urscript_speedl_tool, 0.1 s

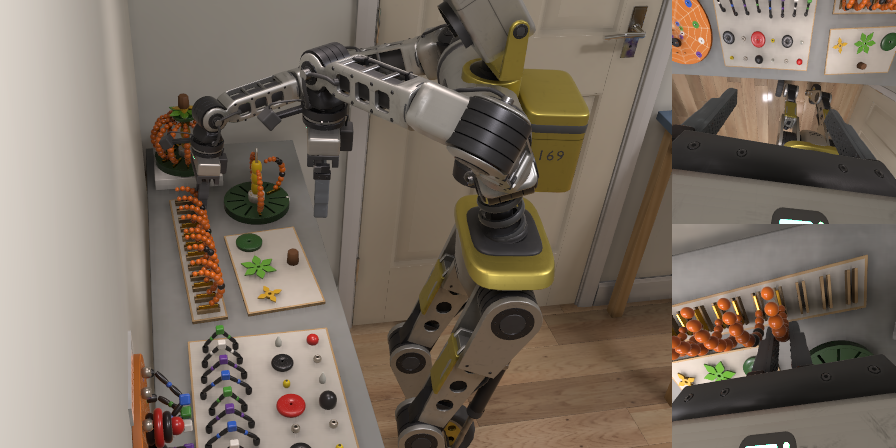R -241 1082 1517, -12 99 -10, -26 7 96, 14. L 13 752 1106, 0 100 0, -2 0 100, 110. Base. Camera 1160, 3 60 80, 100 -5 0

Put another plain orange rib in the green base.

speedl(in_tool([0.009, -0.005, -0.067, 0.00, 0.00, 0.00]), a=5) # right
rq_move(254) # right
speedl(in_tool([0.000, 0.000, 0.000, 0.00, 0.00, 0.00]), a=5) # left
rq_move(0) # left
set_base([0.000, 0.000, 0.00])
